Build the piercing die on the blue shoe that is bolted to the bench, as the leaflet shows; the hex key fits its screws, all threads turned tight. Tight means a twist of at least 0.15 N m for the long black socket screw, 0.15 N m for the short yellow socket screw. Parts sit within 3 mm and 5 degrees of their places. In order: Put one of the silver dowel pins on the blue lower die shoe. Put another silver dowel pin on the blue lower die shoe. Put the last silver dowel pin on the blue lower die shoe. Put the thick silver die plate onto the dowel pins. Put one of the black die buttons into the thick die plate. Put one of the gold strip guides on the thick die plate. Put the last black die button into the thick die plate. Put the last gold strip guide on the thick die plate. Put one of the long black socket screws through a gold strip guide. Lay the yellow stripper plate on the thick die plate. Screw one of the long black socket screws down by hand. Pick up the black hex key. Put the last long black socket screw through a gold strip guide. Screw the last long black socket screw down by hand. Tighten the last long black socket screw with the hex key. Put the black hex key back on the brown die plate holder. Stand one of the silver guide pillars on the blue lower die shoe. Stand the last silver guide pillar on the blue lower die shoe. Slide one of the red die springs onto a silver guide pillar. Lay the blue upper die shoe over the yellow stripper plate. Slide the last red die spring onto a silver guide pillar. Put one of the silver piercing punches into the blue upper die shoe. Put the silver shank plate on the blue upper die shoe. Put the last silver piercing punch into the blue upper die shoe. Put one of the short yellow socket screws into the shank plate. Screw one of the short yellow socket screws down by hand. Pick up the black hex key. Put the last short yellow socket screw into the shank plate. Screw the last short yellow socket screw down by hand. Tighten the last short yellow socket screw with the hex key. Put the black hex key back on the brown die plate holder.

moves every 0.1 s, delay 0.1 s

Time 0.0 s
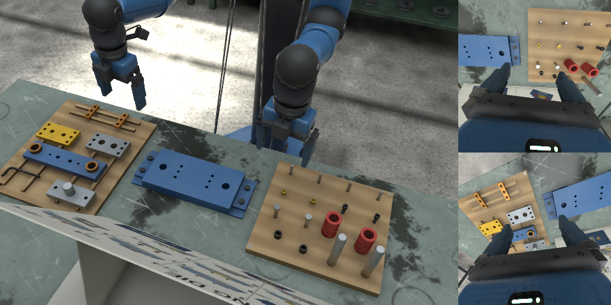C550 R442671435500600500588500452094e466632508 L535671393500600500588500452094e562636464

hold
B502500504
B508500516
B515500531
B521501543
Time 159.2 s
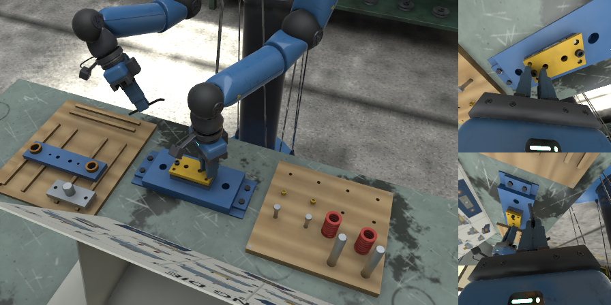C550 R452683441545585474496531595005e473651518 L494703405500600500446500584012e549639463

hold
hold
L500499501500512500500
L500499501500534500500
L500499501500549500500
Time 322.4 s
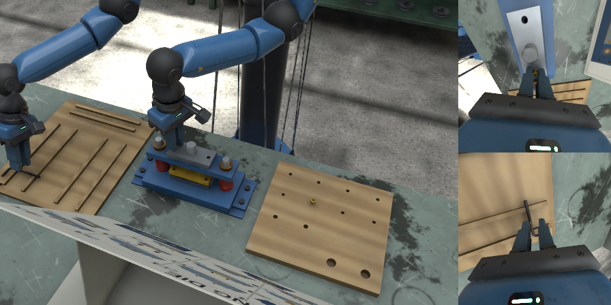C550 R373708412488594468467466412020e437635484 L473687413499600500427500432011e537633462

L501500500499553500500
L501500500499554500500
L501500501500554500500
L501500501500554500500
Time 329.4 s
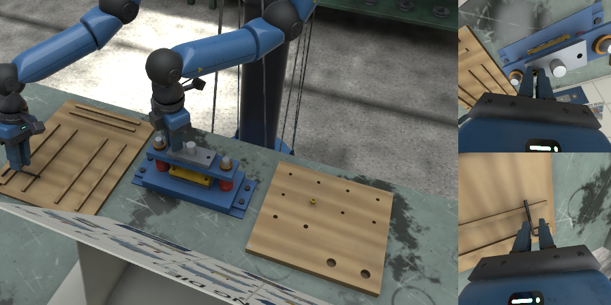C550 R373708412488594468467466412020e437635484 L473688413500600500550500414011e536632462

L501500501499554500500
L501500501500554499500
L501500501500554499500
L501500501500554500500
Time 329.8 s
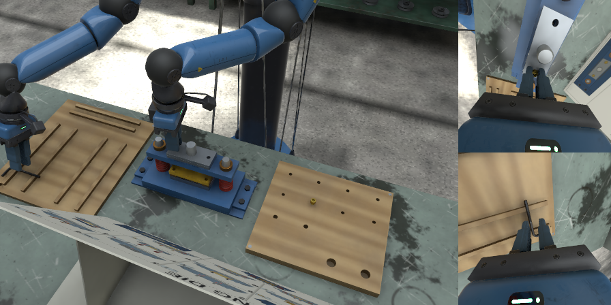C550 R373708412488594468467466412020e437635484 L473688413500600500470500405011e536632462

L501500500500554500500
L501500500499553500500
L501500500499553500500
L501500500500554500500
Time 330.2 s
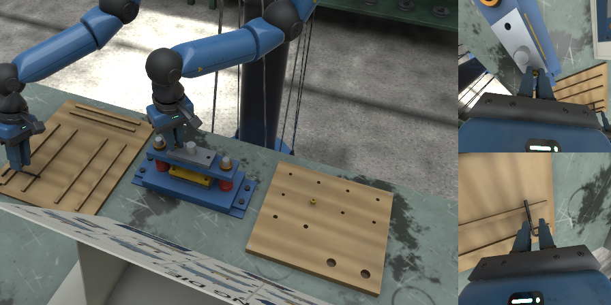C550 R373708412488594468467466412020e437635484 L473688413500600500410500457011e536632462

L501500500500554500500
L501500500500554500500
L500500500500554500500
L500500500500541500500
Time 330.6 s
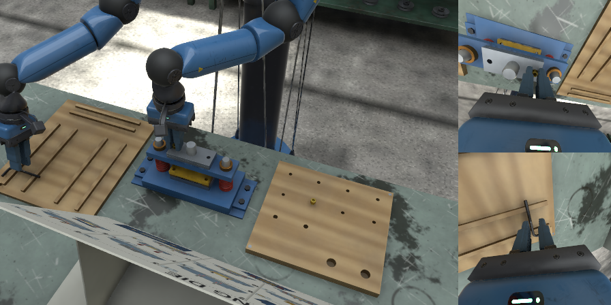C550 R373708412488594468467466412020e437635484 L473688413500600500408500538011e537633462

L500500500500519500500
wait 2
L500499500500500500510
L500500500500500500508
hold
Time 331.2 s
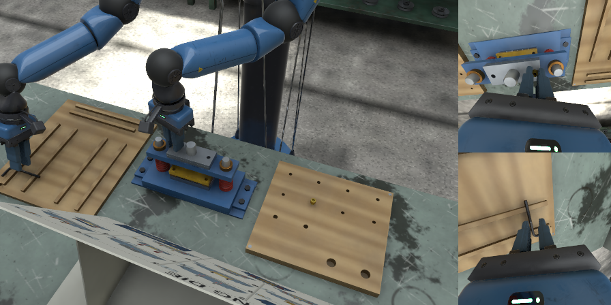C550 R373707412488594468467466412020e437635484 L474688413500600500421500562011e536632462

hold
hold
L500499500
L500499500499496500500
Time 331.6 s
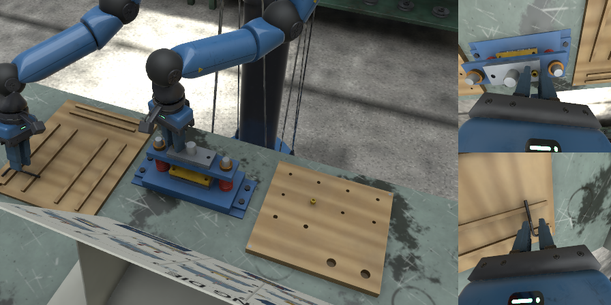C550 R373707412488594468467466412020e437635484 L473688413500600500421500562019e536632462

L500499500500478500500
L501500501500458500500
L501500500500449500500
L500500500500447500500
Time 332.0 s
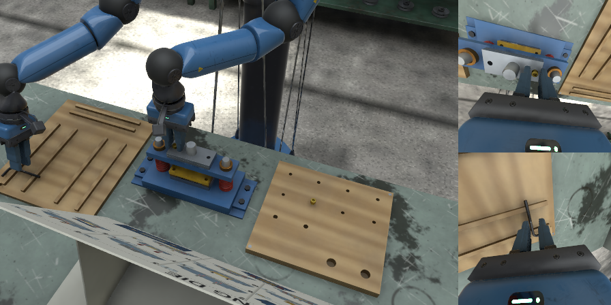C550 R373707412488594468467466412020e437635484 L474688413500600500403500522019e537633462

L500500500500447500500
L500500500500448500500
L500499500500448500500
L500499500500447500500
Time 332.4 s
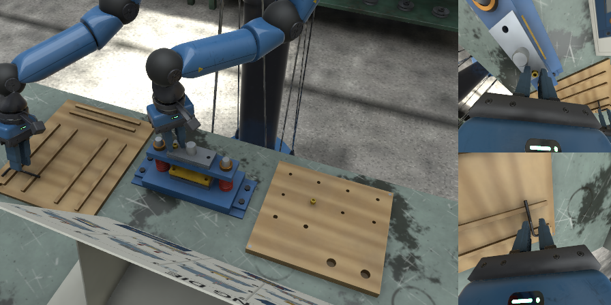C550 R373707412488594468467466412020e437635484 L474688413500600500417500445019e537633462

L500500501500447500500
L500500501500447500500
L500500500500448501500
L500499500500448501500
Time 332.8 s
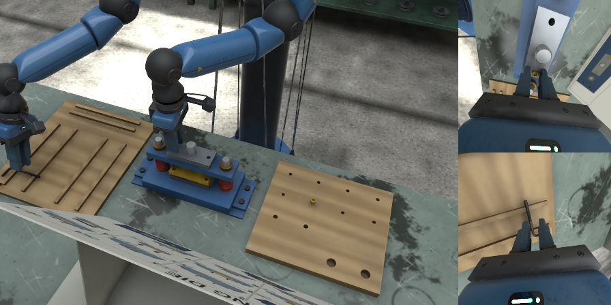C550 R373707412488594468467466412020e437635484 L473688413500600499493499400019e537633462

L501500500501447500500
L501500500501447500500
L500499500500447500500
L500499500500448500500
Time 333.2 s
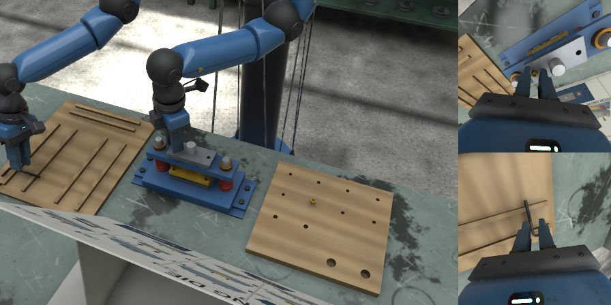C550 R373707412488594468467466412020e437635484 L474688413500600500560500420019e537633462

L500500501500448500500
L500500500500447500500
L500500500500447500500
L500499500500451501500
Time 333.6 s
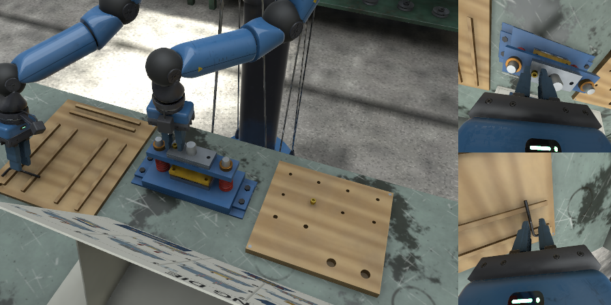C550 R373707412488594468467466412020e437635484 L473688413500600500599500488019e536632462

L500500500500470501500
L501500500500490500500
hold
L500499501500500500480
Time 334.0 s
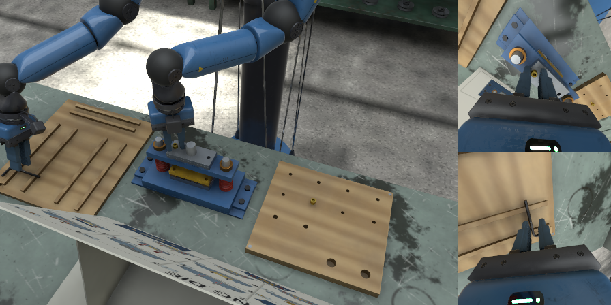C550 R373707412488594468467466412020e437635484 L474688413500600500597500525019e537633462

hold
L500500500
hold
hold
hold
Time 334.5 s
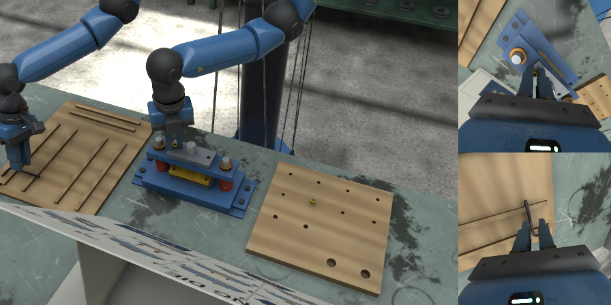C550 R373708412488594468467466412020e437635484 L473688413500600500597500525012e537633462

L501500500500504500500
L501500500500523500500
L501500500500542500500
L500500500500550500500
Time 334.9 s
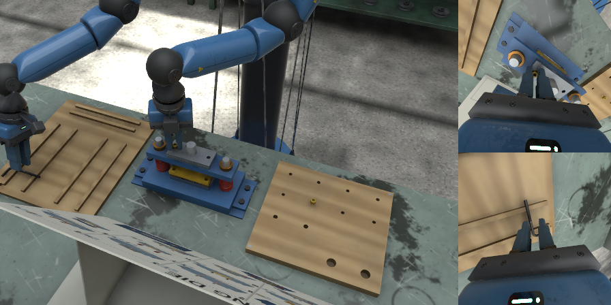C550 R373708412488594468467466412020e437635484 L473688413500600500600500500012e537633462

L500500500500553500500
L500500500500553500500
L500500500500552500500
L500500500499553500500
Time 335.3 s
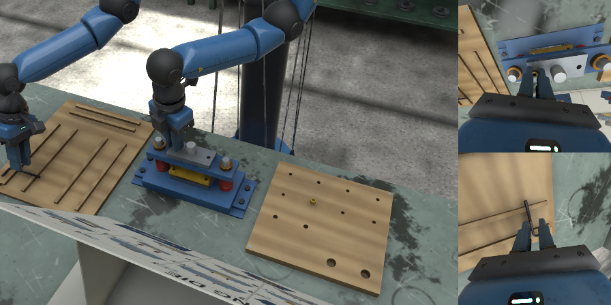C550 R373707412488594468467466412020e437635484 L473688413500600500570500428012e537632462

L500500500499553500500
L500500500500553500500
L500500501500553500500
L500500501499552500500
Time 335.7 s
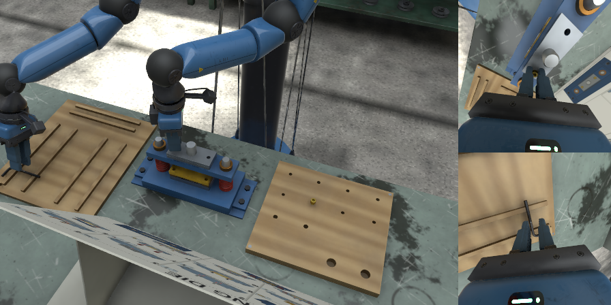C550 R373707412488594468467466412020e437635484 L474688413500600500496500400012e537632462

L500500501499552500500
L500500501500553500500
L500500501500553500500
L500500501500552500500
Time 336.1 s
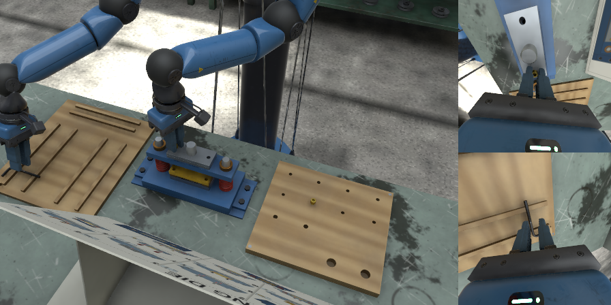C550 R373707412488594468467466412020e437635484 L473688413500600500425500434011e537633462

L500500501500553500500
L500500501500553500500
L500500501499553500500
L501500501499552500500
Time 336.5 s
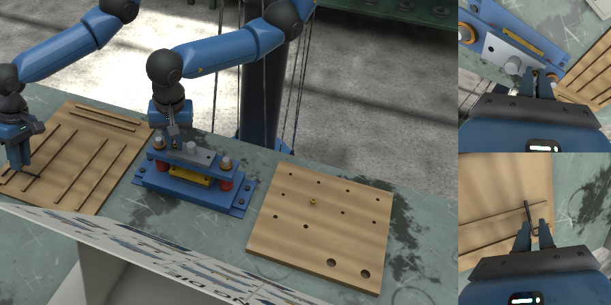C550 R373708412488594468467466412020e437635484 L473688413500600500400500509011e536632462

L501500501500549500500
L501500501500531500500
hold
hold
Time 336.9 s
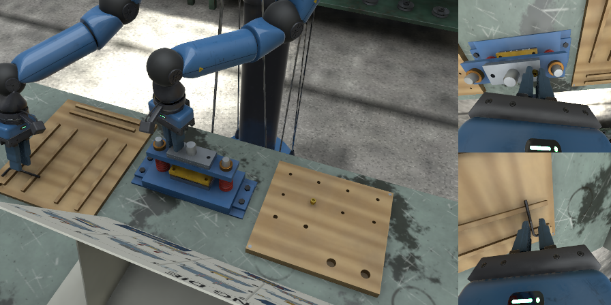C550 R373707412488594468467466412020e437635484 L474688413499600500421500561012e537633462

hold
R501508502 L500499500500500500510
R502515503500500501500 L500498500500500500509
R501516501
